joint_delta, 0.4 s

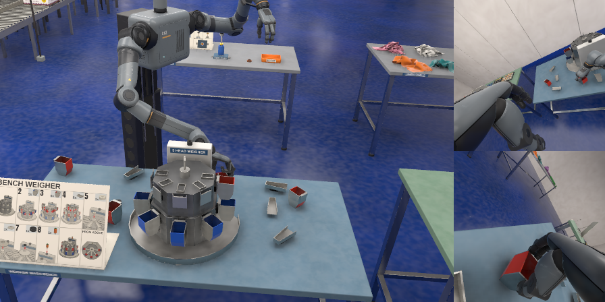R joints 23 45 -59 83 38 -24 -13, 566 -200 787, 24 -17 -96, 55 83 -1, 48, tips 17 14 124, 26 78 125, 6 79 125, -13 40 65. L joints 22 72 17 131 90 -94 17, 469 281 1313, 1 1 -100, -86 51 0, 69, tips 17 -4 124, 27 -89 125, 6 -89 125, -13 -40 67. Torso joints 793. Base. Camera 1412 -1553 1865, -45 74 -51, 84 54 5

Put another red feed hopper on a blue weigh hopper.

R497545518577502460521484t502520496i499488498m500488497r500500496 L499500502501500499500501t500500500i500500500m500500500r500500500
